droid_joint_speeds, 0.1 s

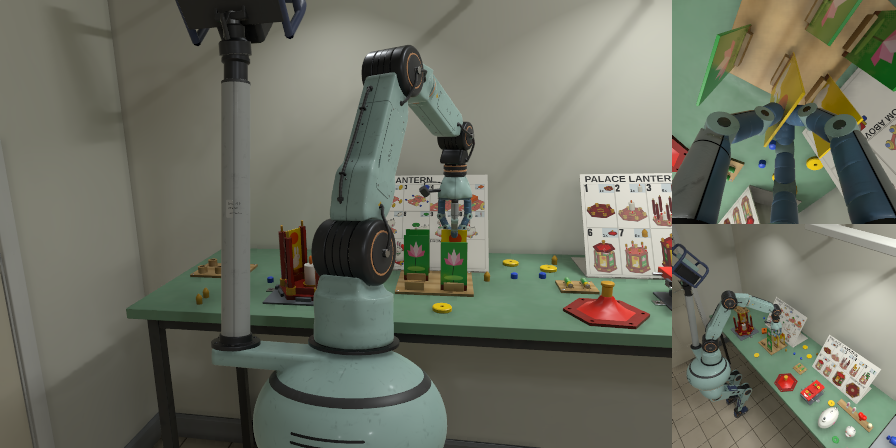R joints 21 16 94 4 60 -24, 448 -167 946, -1 0 -100, 100 3 -1, 0, tips 0 -9 146, 5 5 146, -6 5 145. Torso joints 178. Base. Camera -925 -195 1274, 95 24 -21, 24 -97 -4

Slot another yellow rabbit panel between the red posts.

[0.00, -0.22, -0.27, -0.02, 0.49, 0.09, 0.99, 0.000, 0.000, 0.000, 0.000, 0.000, 0.000, 0.000, 0.000, 0.000, 0.000, 0.000, 0.000, 0.00]
